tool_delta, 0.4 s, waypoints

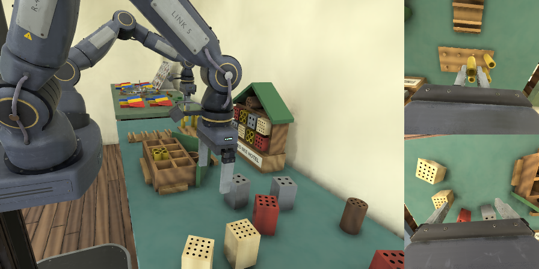R 36 264 456, 0 100 0, -37 0 93, 110. L -67 280 1139, 0 100 0, -36 0 93, 23. Base. Camera 1201, 2 35 94, 100 -4 0

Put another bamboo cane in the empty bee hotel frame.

R500500500 L533428452500500500490 B500500500
